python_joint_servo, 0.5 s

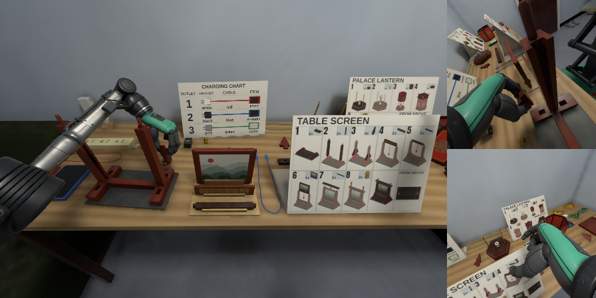R joints 60 51 24 90 44 -105 40, 505 -541 1190, 47 44 -77, 70 -71 2, 47, tips 15 4 124, 15 88 125, 6 44 74, -10 40 66, -22 39 60. L joints 79 28 -47 51 97 -104 -67, 570 189 925, -23 -1 -97, 5 100 -3, 7, tips 16 -33 124, 25 -54 126, 7 -55 125, -10 -43 56, -22 -42 51. Torso joints 215. Base. Head 0 30. Camera 161 0 1275, 78 0 -63, 0 -100 0
right.servo_j([1.054, 0.884, 0.417, 1.571, 0.774, -1.841, 0.697])
right.gripper.move(0.047)
right.move_thumb(0.015, 0.004, 0.124)
right.move_index(0.015, 0.088, 0.125)
right.move_middle(0.006, 0.044, 0.074)
right.move_ring(-0.010, 0.040, 0.066)
right.move_little(-0.022, 0.039, 0.060)
left.servo_j([1.374, 0.496, -0.827, 0.898, 1.687, -1.812, -1.164])
left.gripper.move(0.007)
left.move_thumb(0.016, -0.033, 0.124)
left.move_index(0.025, -0.054, 0.126)
left.move_middle(0.007, -0.055, 0.125)
left.move_ring(-0.010, -0.043, 0.056)
left.move_little(-0.022, -0.042, 0.051)
torso.move(0.215)
base.move(0.000, 0.000, 0.000)
head.move(0.000, 0.524)

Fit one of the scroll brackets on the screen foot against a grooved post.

right.servo_j([1.053, 0.883, 0.417, 1.572, 0.774, -1.840, 0.697])
right.move_thumb(0.015, 0.005, 0.124)
right.move_little(-0.021, 0.039, 0.059)
left.servo_j([1.292, 0.575, -0.851, 1.014, 1.709, -1.759, -1.197])
left.gripper.move(0.000)
left.move_thumb(0.019, -0.051, 0.117)
left.move_index(0.021, -0.043, 0.121)
left.move_middle(0.006, -0.046, 0.121)
left.move_ring(-0.010, -0.043, 0.055)
left.move_little(-0.021, -0.042, 0.051)
